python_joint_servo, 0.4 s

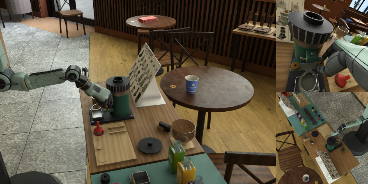R joints 9 -4 102 -1 -60 27, 574 -45 898, 12 25 -96, 86 -50 -2, 6, tips 18 42 148, 20 80 150, 8 55 75, -14 51 67. Torso joints 796. Base. Camera 446 -1311 1680, 21 85 -49, 97 -25 -1
arm.servo_j([0.157, -0.064, 1.785, -0.009, -1.044, 0.470])
arm.gripper.move(0.006)
arm.move_thumb(0.018, 0.042, 0.148)
arm.move_index(0.020, 0.080, 0.150)
arm.move_middle(0.008, 0.055, 0.075)
arm.move_ring(-0.014, 0.051, 0.067)
torso.move(0.796)
base.move(0.000, 0.000, 0.000)

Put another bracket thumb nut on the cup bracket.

arm.servo_j([0.051, -0.069, 1.794, -0.260, -1.092, 0.867])
arm.gripper.move(0.000)
arm.move_thumb(0.021, 0.055, 0.145)
arm.move_index(0.022, 0.067, 0.147)
arm.move_middle(0.008, 0.054, 0.075)
